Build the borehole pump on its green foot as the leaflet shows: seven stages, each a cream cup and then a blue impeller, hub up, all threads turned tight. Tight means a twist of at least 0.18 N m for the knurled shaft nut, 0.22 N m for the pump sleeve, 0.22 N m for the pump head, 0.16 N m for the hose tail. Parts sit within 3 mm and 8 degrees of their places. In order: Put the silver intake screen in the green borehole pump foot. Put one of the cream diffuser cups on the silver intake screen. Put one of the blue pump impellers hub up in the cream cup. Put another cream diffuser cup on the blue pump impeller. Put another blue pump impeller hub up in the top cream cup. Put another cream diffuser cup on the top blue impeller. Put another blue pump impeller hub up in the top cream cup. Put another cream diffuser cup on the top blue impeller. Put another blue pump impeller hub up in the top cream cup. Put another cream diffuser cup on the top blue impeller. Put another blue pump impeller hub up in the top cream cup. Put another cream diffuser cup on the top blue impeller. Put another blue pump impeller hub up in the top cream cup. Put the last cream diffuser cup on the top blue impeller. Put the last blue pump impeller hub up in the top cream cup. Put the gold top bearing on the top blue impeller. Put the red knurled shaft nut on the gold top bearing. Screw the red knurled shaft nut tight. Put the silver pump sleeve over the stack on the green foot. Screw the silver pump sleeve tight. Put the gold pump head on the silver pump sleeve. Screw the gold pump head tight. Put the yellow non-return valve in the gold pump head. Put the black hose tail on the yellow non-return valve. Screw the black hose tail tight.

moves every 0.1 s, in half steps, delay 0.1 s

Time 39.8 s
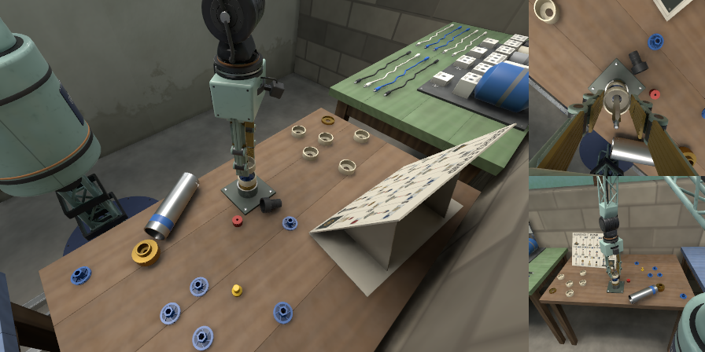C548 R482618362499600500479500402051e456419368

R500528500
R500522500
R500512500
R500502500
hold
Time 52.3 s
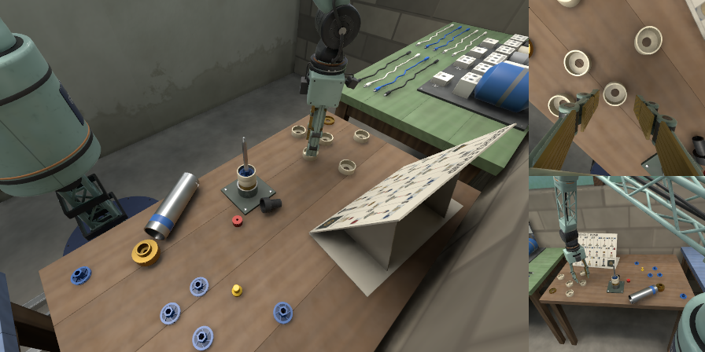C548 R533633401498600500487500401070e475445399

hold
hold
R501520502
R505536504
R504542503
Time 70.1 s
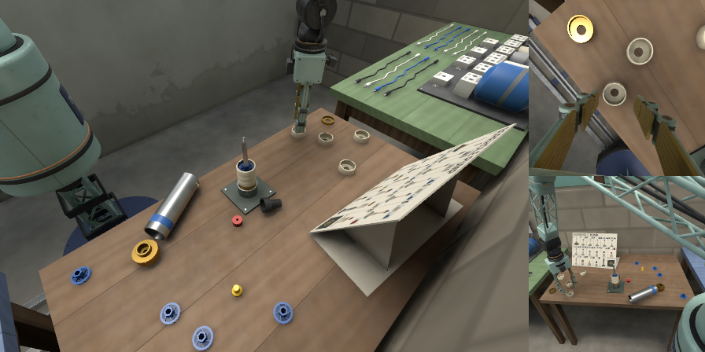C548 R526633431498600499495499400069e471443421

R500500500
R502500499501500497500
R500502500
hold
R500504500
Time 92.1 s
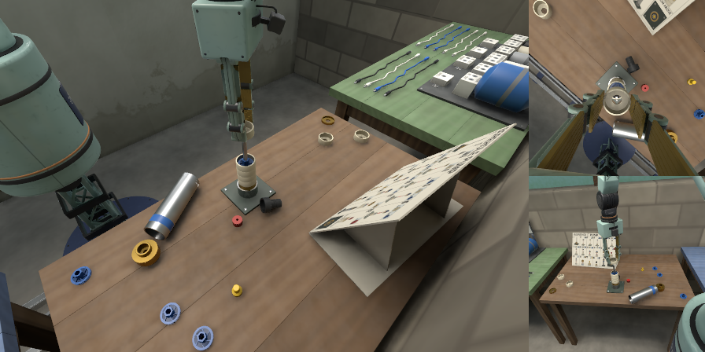C548 R482586362501600500480500402051e434394372

hold
R497500499
R497516499
R500544500
R502570499
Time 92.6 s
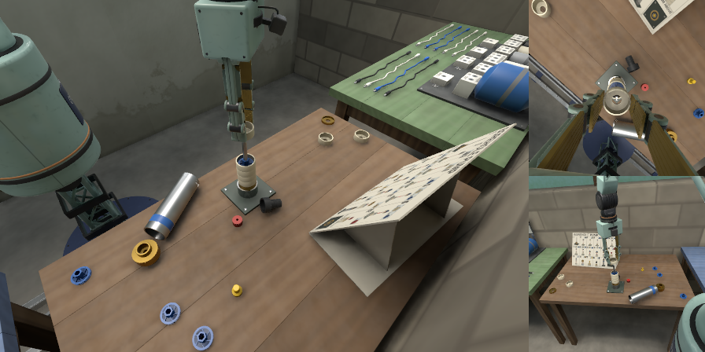C548 R482589362500600500480500402051e438397372

R500580500
R500570500
R500548500
R498528501
R498518501
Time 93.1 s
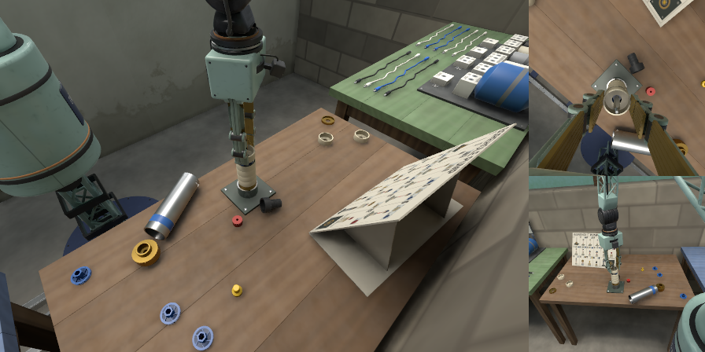C548 R482605362499600500480500402051e448408370

R500516500
hold
hold
R500504500500500500514
hold
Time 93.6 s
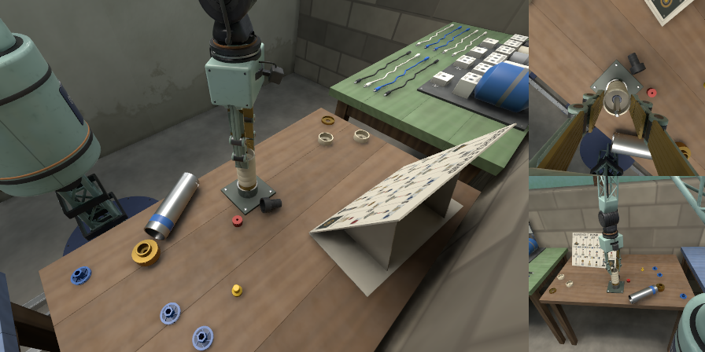C548 R482608362500600500480500402051e450410369

hold
hold
hold
hold
hold
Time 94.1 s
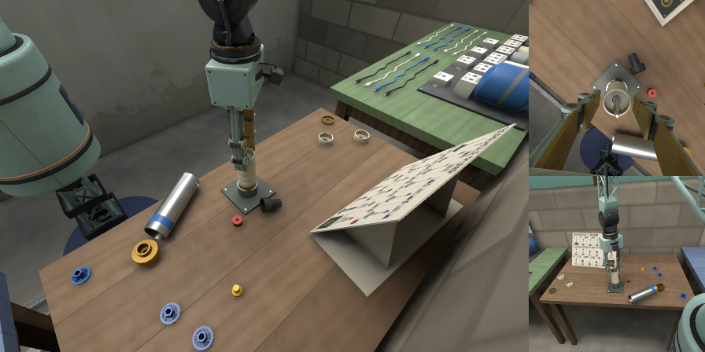C548 R482609362500600500480500402065e450410369

R500468500
R500434500
R498408501
R499408494501500502469
R485430465501496502500
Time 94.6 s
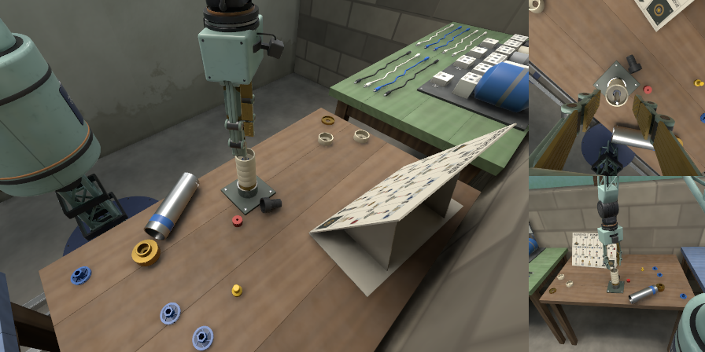C548 R482594362501600500480500402065e442401371

R470458434501492502500
R463490413501492502500
R460508408501492502500
R457520407498490501500
R457526407498490501500
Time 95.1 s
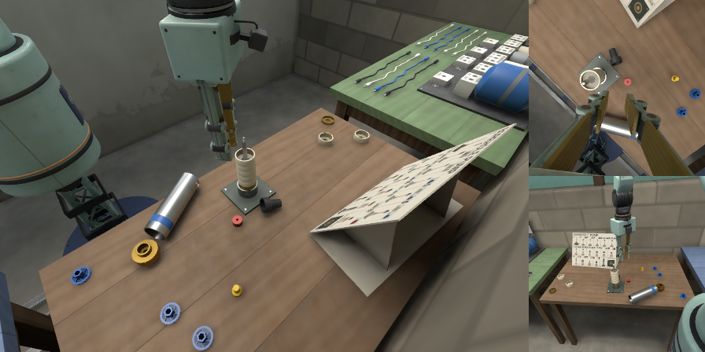C548 R473587343501600501487501401034e430393360

R458530411498490501500
R459534411497490502500
R460540412497490502500
R461544414497490502500
R460548417497490502500
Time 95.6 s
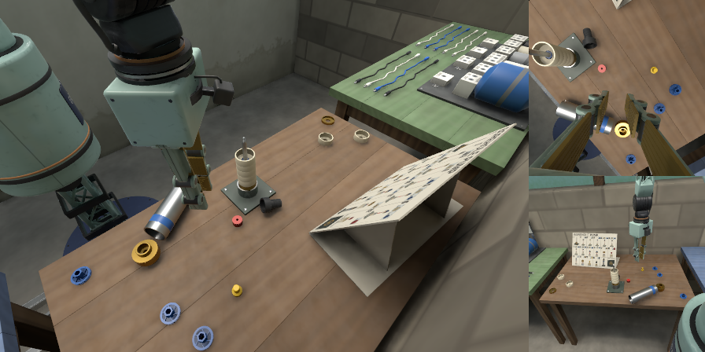C548 R461598316500600502498502400034e428401334

R461550418496490500500
R464554419496490500500
R463558422496490500500
R464564424496490500500
R466568427496490500500
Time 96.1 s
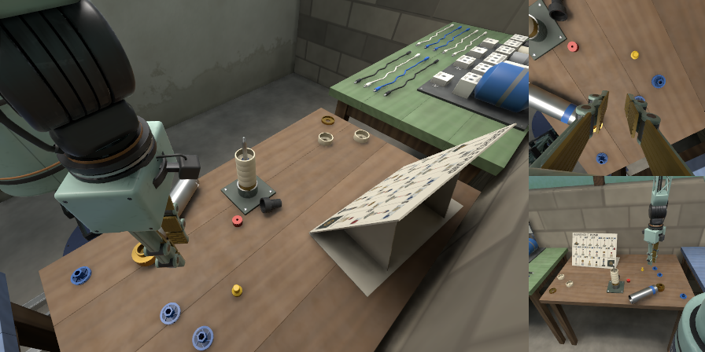C548 R451613295500600502507502400034e427414313

R469572432496492500500
R470574439496492500500
R478572453496492500500
R487564468497492499500
R494538485
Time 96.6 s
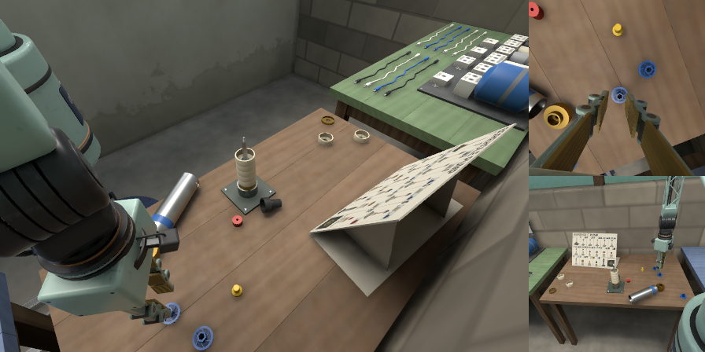C548 R445630281500600502515502401034e427429299

R497514495
hold
R501500502
R501504502
R501516502
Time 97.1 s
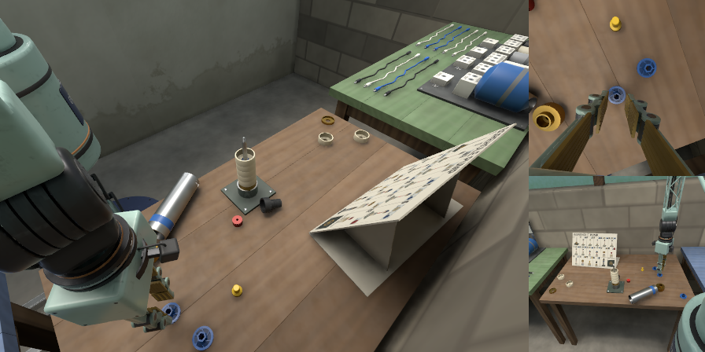C548 R444634280500600500516500401034e428433296

R501532502
R501532502
R500524500
hold
R500504500
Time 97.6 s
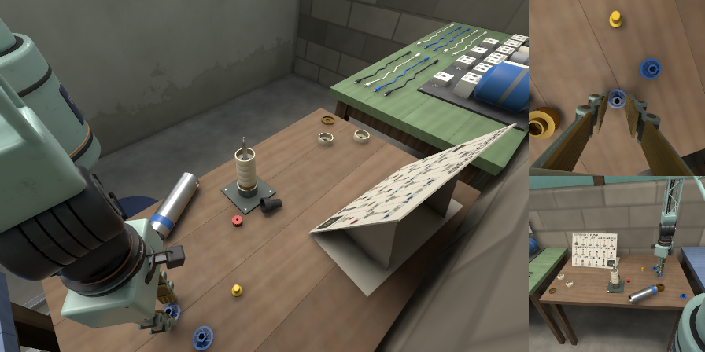C548 R445640280500600500516500401034e430439294

hold
R500500500500500500466
hold
hold
hold
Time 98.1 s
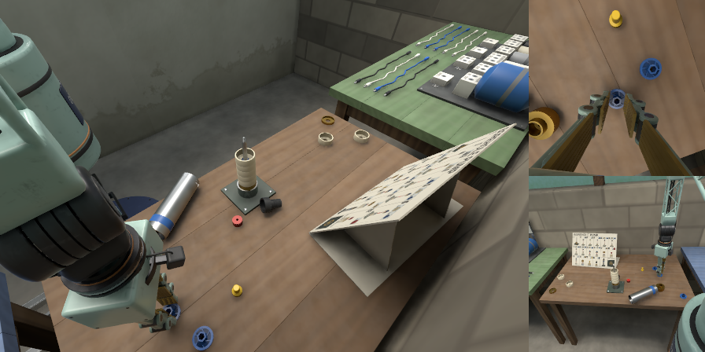C548 R445640280500600500516500401022e430439294

hold
hold
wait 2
R502470503
R503438510
R510416526
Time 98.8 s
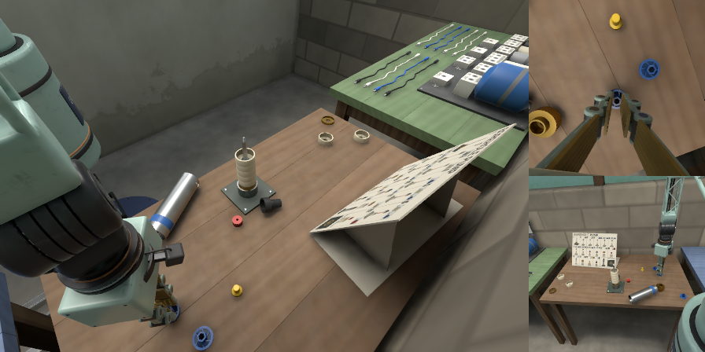C548 R445633281501600500516500401015e428433297

R518416540501498502500
R524420555
R530422561501498502500
R532426565
R532430569
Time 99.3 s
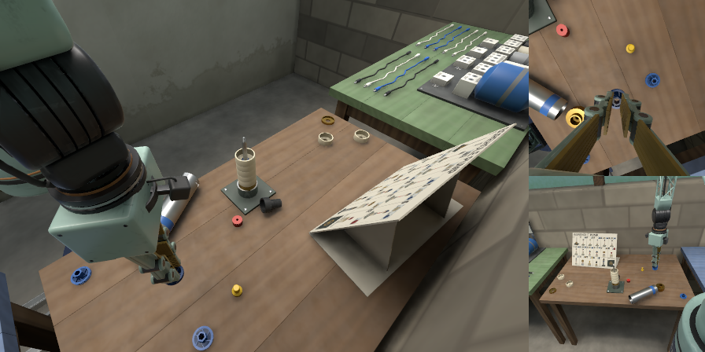C548 R452611295501600498517498401015e427413316

R531434572504498503500
R535436575
R536438576
R537444578504498500500
R538448580
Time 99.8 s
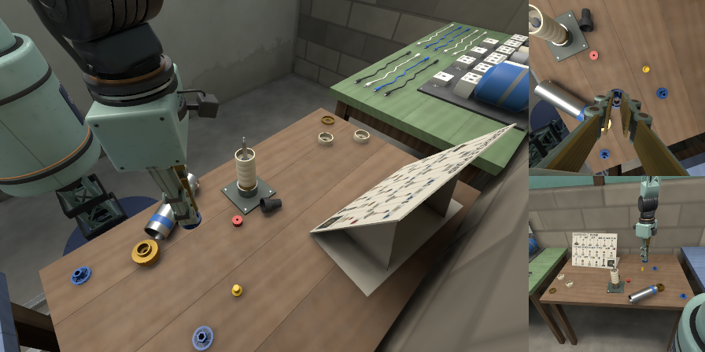C548 R461594316500600499518499402015e426399337

R538450584
R539456586503498501500
R540462588
R543470590
R543480593504498500500
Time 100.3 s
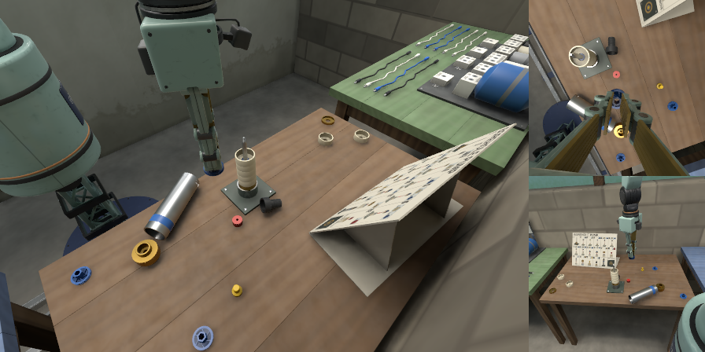C548 R470583336500600498519498402015e426391354

R544496595
R542508591
R538518580
R532520565503498498500
R518514536
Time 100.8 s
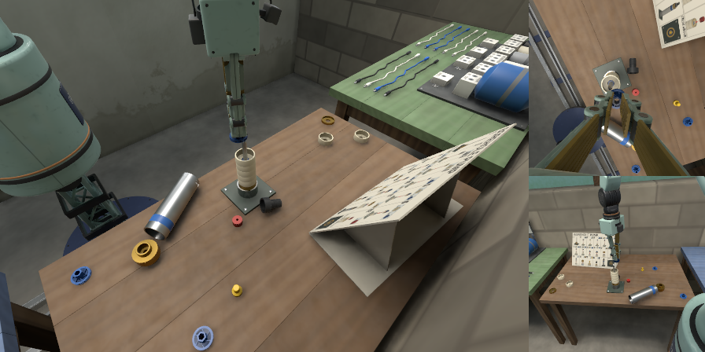C548 R482585361499600498520499402015e433393373

R505506513
hold
hold
R500518500
R500536500
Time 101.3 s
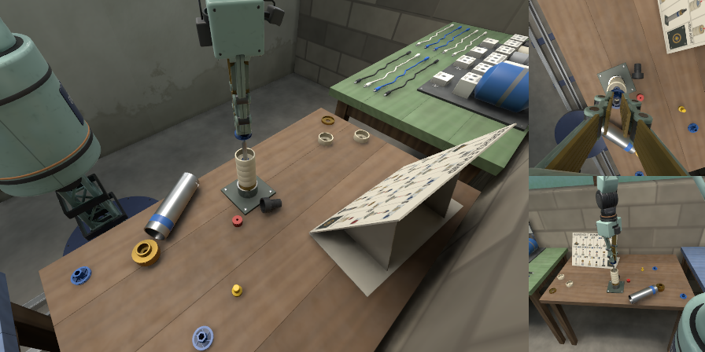C548 R482586362500600500521500402015e435394372

R502542499
R500532500
R500534500
R500542500
R500542500
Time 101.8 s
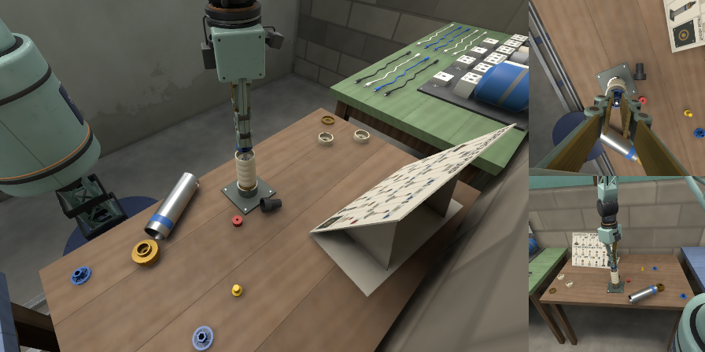C548 R482596362500600500521500402015e441400371

R500536500
R500528500
R500522500
R500512500
R500504500
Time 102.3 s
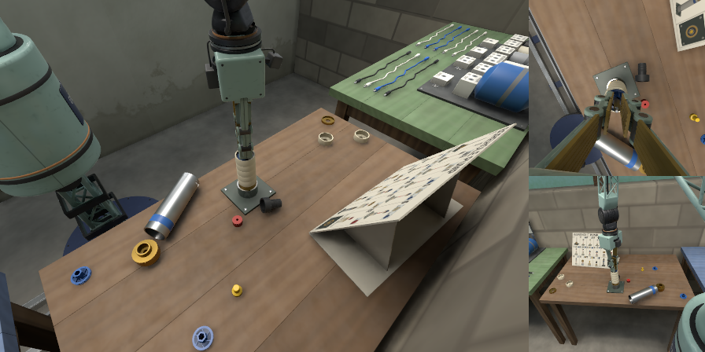C548 R482605362500600500521500402015e447407370

hold
hold
R500500500500500500514
hold
hold
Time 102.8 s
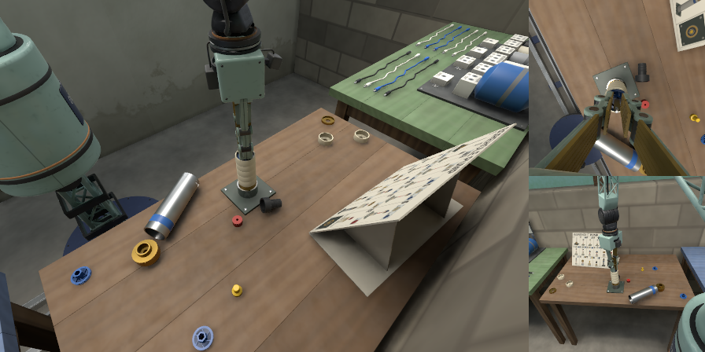C548 R482604362500600500521500402021e448407370

hold
hold
hold
R500472500
R500438500
R498410501
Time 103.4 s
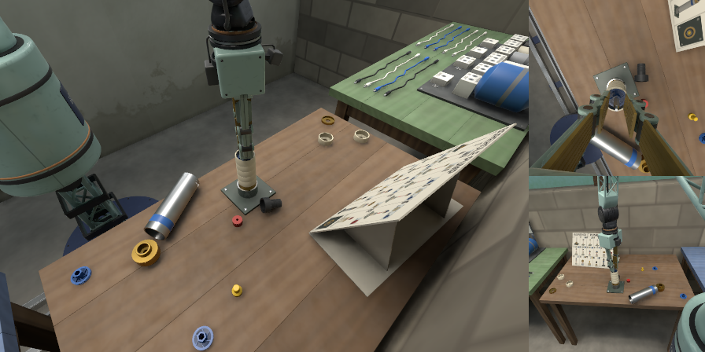C548 R482600362500600500521500402029e446405370

R505408504501500502540
R530428525501500502500
R556458547
R574492562499502503500
R576512567
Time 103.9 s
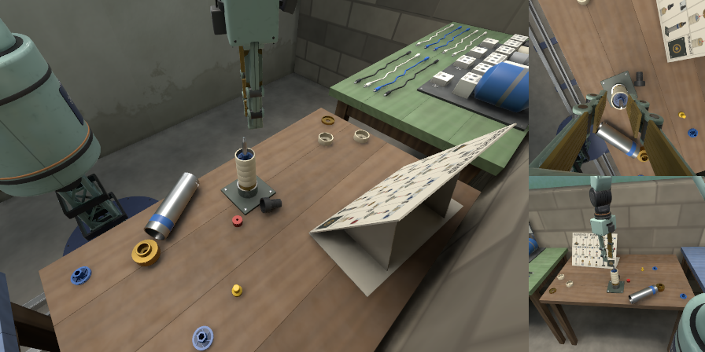C548 R490582369500600500520500402048e434393377

R577524569500502500500
R578530566
R574534564503502496500
R573540565
R572546563503502496500
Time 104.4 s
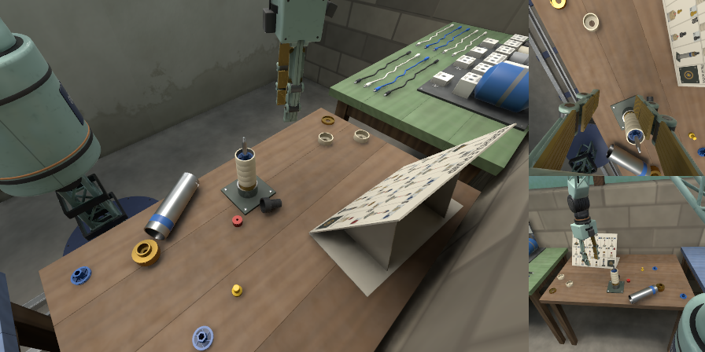C548 R513590389498600499518499402069e450407391

R571548561503504496500
R570552560
R567556559
R565562555502502495500
R564564554
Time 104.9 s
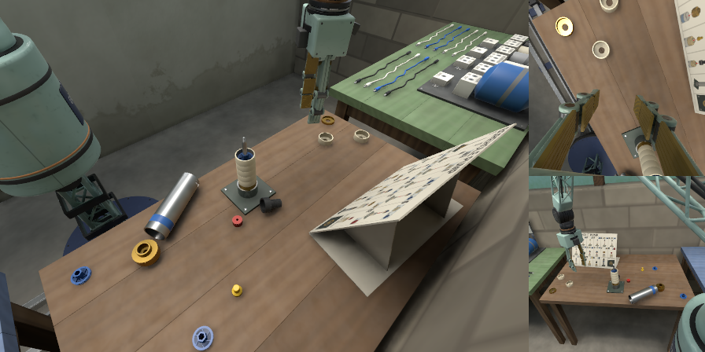C548 R531605405498600499515499401069e463425402

R561568553502502495500
R558572550502502495500
R554578548502502495500
R548580542
R536576532503502494500
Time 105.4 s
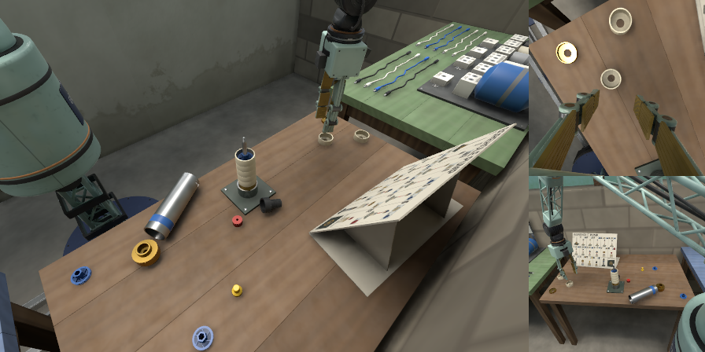C548 R545622417498600499514499401069e473443409

R525566520
R511540508
hold
hold
R502498499
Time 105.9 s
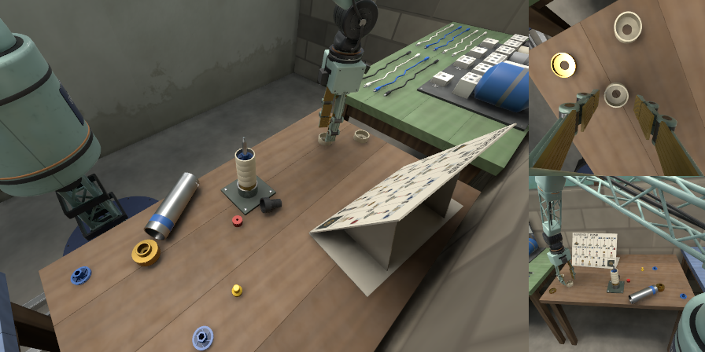C548 R549633420500600500513500401069e478455412

R502506499
R501520502
R504536503
R504538503
R501528502
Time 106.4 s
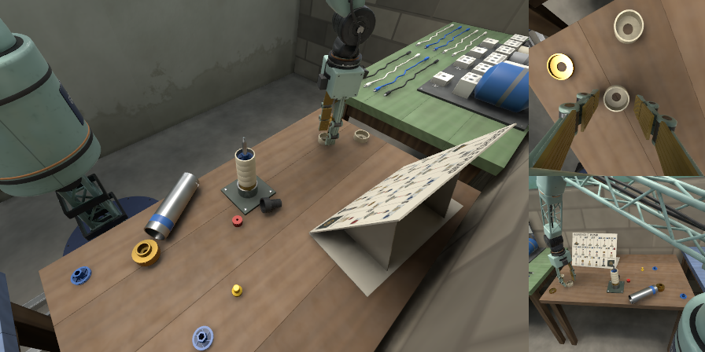C548 R550640421500600500513500401069e480460413

R501512502
hold
hold
R500500500500500500473
hold
hold
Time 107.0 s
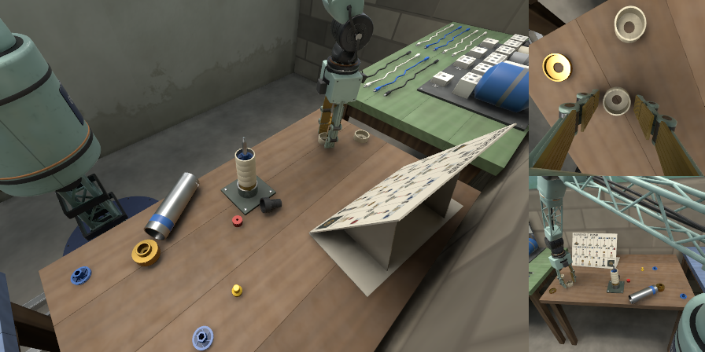C548 R550641421500600500513500401069e480462413

hold
hold
hold
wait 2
R496470497500502500500
R492438493500504500500
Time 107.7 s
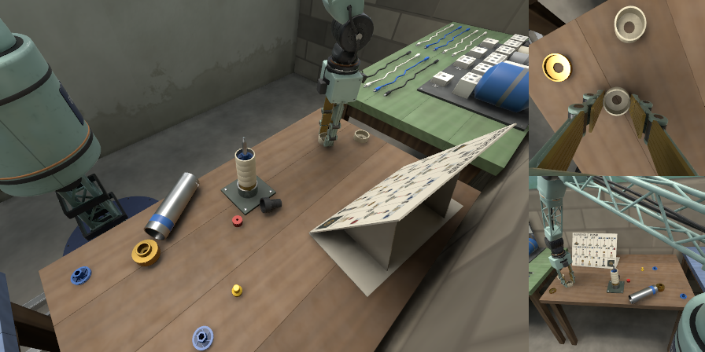C548 R550641421500600500513500401050e480460413

R480414481500506500500
R467416470499508503500
R455418461500508504500
R449420458500508504500
R447426454498510505500
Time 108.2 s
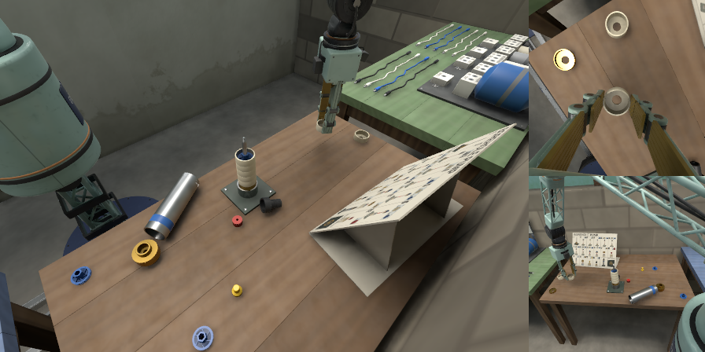C548 R543621415502600500507500400050e472441408

R443430452498510505500
R440434451498508505500
R440438449498508505500
R438440445498508505500
R437442444498508505500
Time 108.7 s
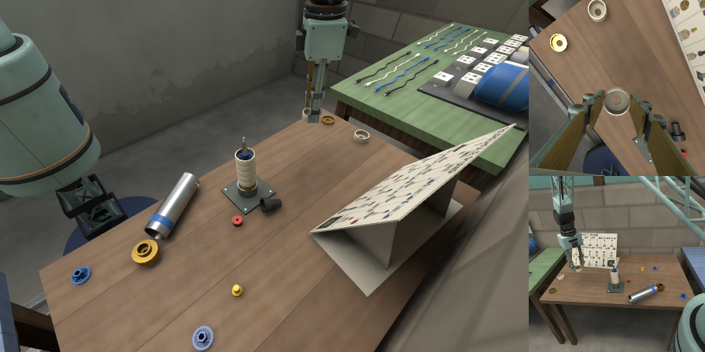C548 R526600400503600500498500400050e457416397

R434446443498508505500
R433450441498508505500
R432456439498510505500
R429462439500510504500
R426470436500508504500
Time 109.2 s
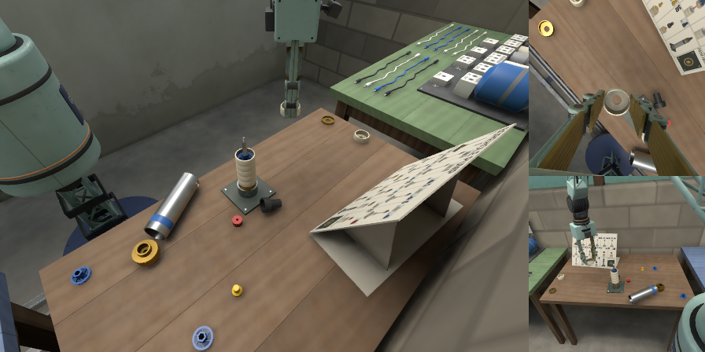C548 R510587386502600500490500400050e446403389

R425480434498508505500
R424494433498508505500
R425508434498508505500
R434518443497508504500
R448520456497506504500
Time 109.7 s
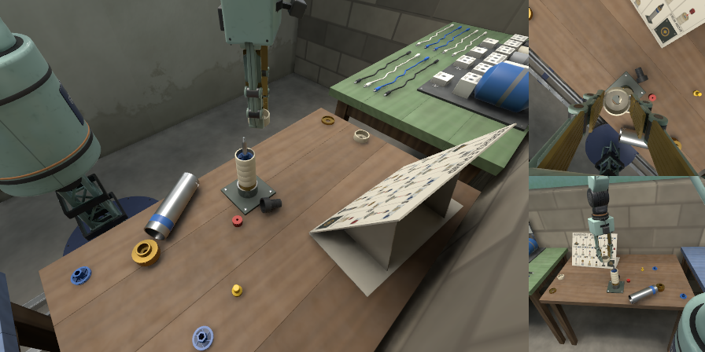C548 R488584367501600501482501402050e434393374

R470514475497504504500
hold
hold
hold
R500526500
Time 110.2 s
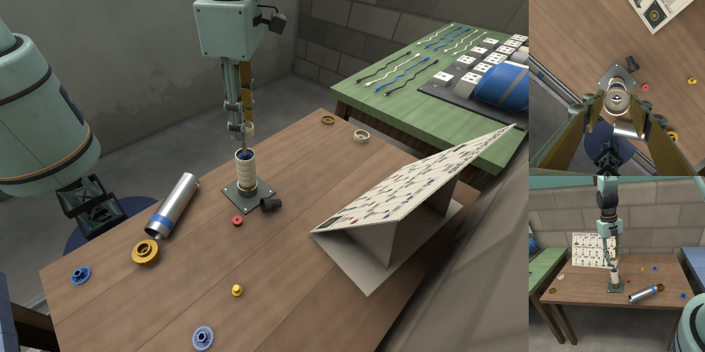C548 R482586363500600500479500402050e435394372

R500552500
R502564499
R499556498
R500540500
R500528500
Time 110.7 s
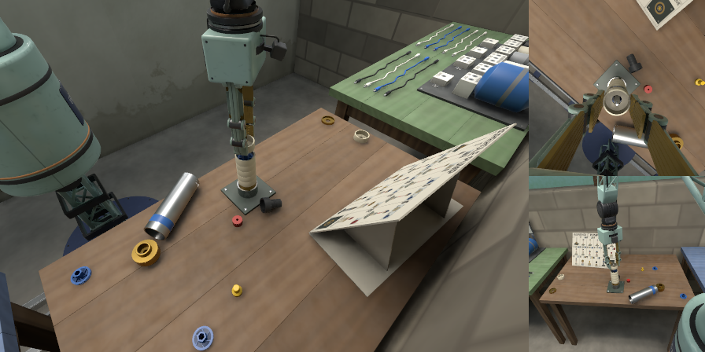C548 R482598362499600500479500402050e443403371

R500516500
R500514500
R500510500
hold
R500504500
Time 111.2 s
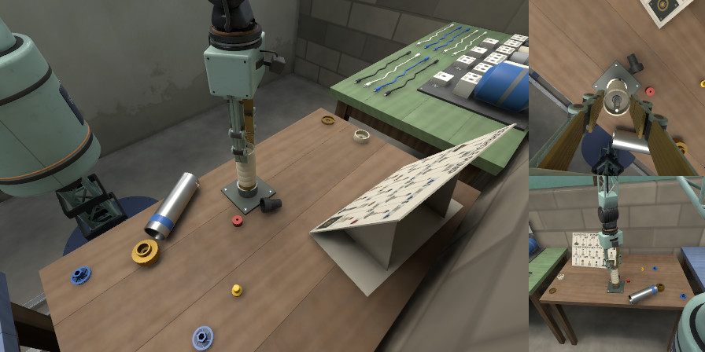C548 R482603362500600500479500402050e447406370

hold
R500504500500500500514
hold
hold
hold
hold
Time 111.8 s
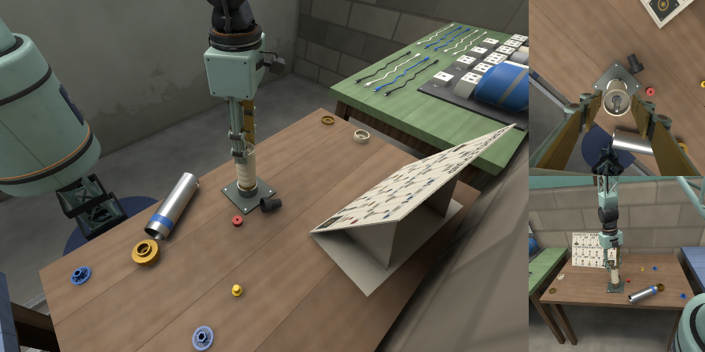C548 R483604362500600500479500402065e447407370

hold
hold
hold
R500464500
R498432497
R494420476
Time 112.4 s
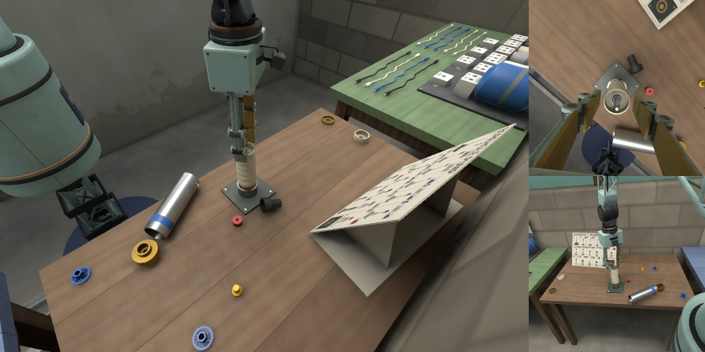C548 R483599362500600500479500402065e445404370

R492434452500498500469
R486462421501498502500
R479492402501498502500
R480516390
R478522391498498501500
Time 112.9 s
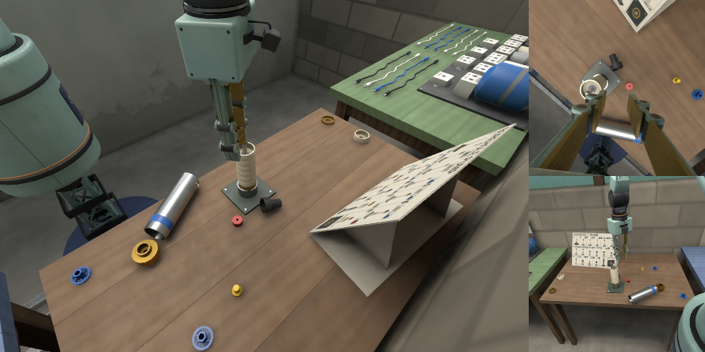C548 R478588341500600501481501402034e432396356

R477526394
R480532394496498500500
R479538397497498502500
R480540399496498500500
R480546399496498500500
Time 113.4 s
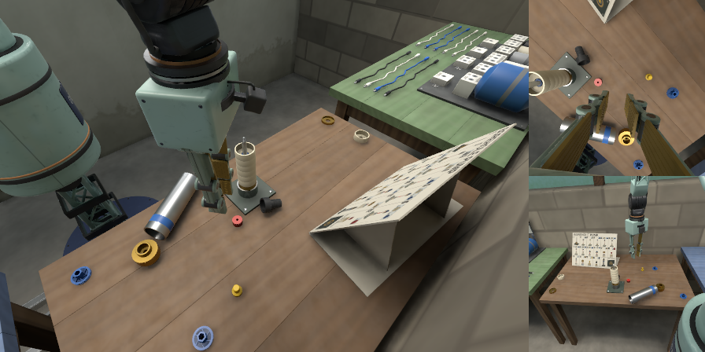C548 R472597313500600502483502401034e431404335

R480550399496498500500
R479554402496498500500
R481558405496496500500
R482562410
R481568412495498498500
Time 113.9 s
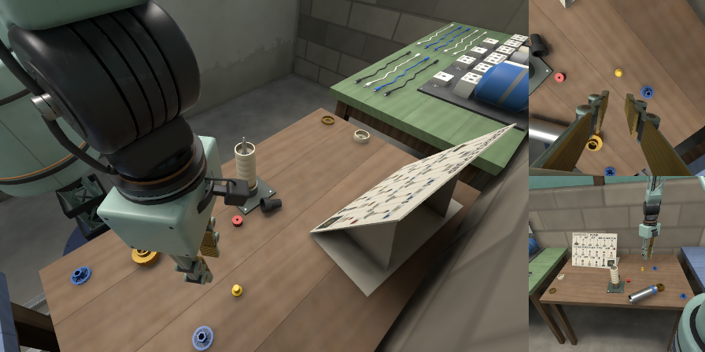C548 R467612287499600502486502401034e431419314

R483574416495498498500
R485576424495498498500
R488576442
R491568464495498498500
R496542481
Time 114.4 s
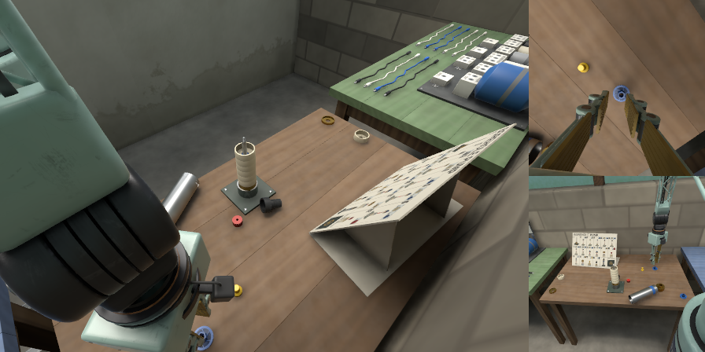C548 R464631270500600502487502401034e432437298

hold
R500500500497500499500
hold
R500502500
R501502502
